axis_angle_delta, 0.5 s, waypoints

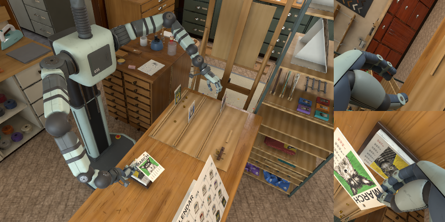R 516 -223 120, 10 100 -2, -8 -2 -100, 0, tips 13 36 104, 19 46 105, 6 44 105, -8 31 50. L 631 386 243, 32 5 -95, -94 17 -30, 33, tips 12 -16 104, 20 -62 105, 5 -62 105, -8 -34 55. Base. Camera 915 -620 1048, -37 61 -71, 83 55 4

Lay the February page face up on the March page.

right position: -0.6 -6.3 -4.9; rotation: -0.32 -0.64 0.70 13.5; gripper: 0.0; thumb: 0.1 1.7 -0.8; index: -0.1 -0.8 -0.3; middle: -0.1 -0.9 -0.5; ring: 0.0 0.0 0.0
left position: 2.8 10.4 -4.1; rotation: 0.42 0.49 0.76 17.8; gripper: 3.4; thumb: 0.0 0.0 0.0; middle: 0.0 0.0 0.0; ring: 0.0 0.0 -0.1
base: 0.0 0.0 0.0
